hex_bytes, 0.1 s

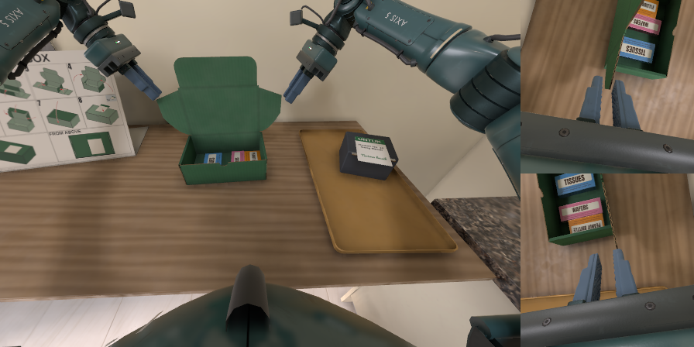R 77 178 491, -52 85 -3, -10 -3 99, 16. L -267 165 475, 51 86 5, 10 0 -99, 14. Base. Camera 1260, 0 68 73, 100 0 0

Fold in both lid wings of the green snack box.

81372E82B7DC7627FEFFF7FB80186A800800800E03800800800
